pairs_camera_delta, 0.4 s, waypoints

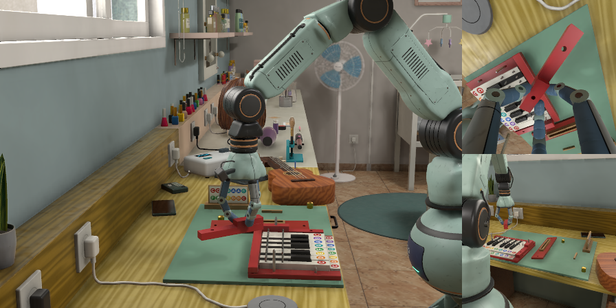R 29 140 1345, 1 98 19, -45 -17 88, 25, tips 0 -23 147, 17 11 146, -17 10 146. Base. Camera 521, -1 -98 -20

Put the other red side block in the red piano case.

position x=+17 y=+4 z=-19 rotation rx=-0.3 ry=-36.3 rz=-7.3 grip=-15 thumb thumb_x=+0 thumb_y=+11 thumb_z=-4 index index_x=-4 index_y=-8 index_z=-3 middle middle_x=+3 middle_y=-7 middle_z=-3 | base forward=+0 left=+0 turn_left=+0.0
